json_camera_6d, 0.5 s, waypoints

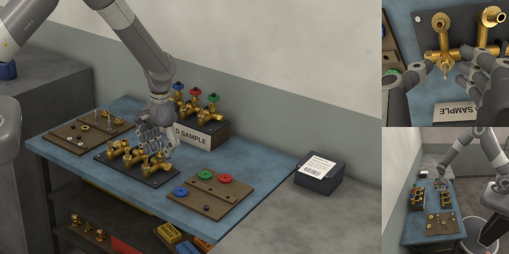R -98 70 1618, -2 88 48, -69 -36 63, 42, tips 0 -34 175, 30 32 178, 0 32 178, -30 32 178. Base. Camera 917, 2 -88 -48
{"arm": {"position": [-0.098, 0.070, 1.618], "rotation": [-0.724, 0.315, -0.613, -0.689, -0.358, 0.630], "gripper": 0.042, "thumb": [0.000, -0.034, 0.175], "index": [0.030, 0.032, 0.178], "middle": [0.000, 0.032, 0.178], "ring": [-0.030, 0.032, 0.178]}, "base": [0.000, 0.000, 0.000]}

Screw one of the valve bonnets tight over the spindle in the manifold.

{"arm": {"position": [-0.098, 0.080, 1.624], "rotation": [-0.265, 0.453, -0.851, -0.964, -0.142, 0.225], "gripper": 0.042, "thumb": [0.000, -0.033, 0.175], "index": [0.030, 0.032, 0.178], "middle": [0.000, 0.032, 0.178], "ring": [-0.030, 0.031, 0.178]}, "base": [0.000, 0.000, 0.000]}
